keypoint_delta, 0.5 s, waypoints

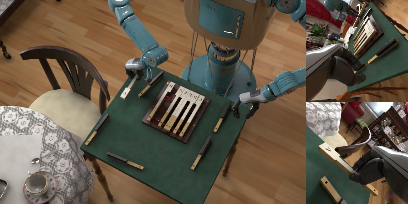R -141 1547 990, 0 100 -1, -89 0 45, 7, tips 15 35 124, 21 58 125, 5 57 126. L 291 1488 765, -18 91 -36, 97 11 -19, 22, tips 15 -28 124, 21 -66 125, 5 -65 125. Base. Camera 2406, -4 87 49, 100 4 0

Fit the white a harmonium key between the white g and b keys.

R508473447496501520505501486t500515495i499493498m500493497 L500500500495499501504500499t500500500i500500500m500500500
